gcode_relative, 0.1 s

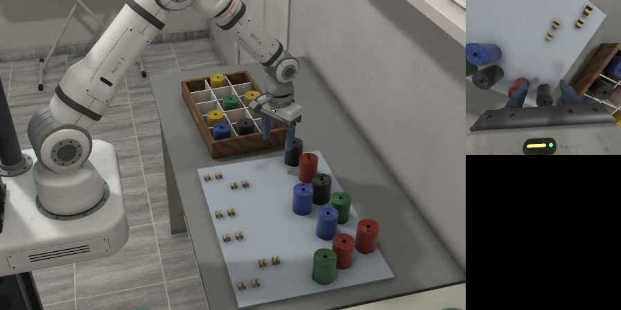R 589 128 900, 0 1 -100, -55 84 1, 67. Base. Camera 178 -1071 1804, 19 78 -60, 97 -24 -1

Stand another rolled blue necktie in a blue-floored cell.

G91 G1 X3.1 Y-23.6 Z-0.2 A0.2 B0.0 C-1.1 S67.0
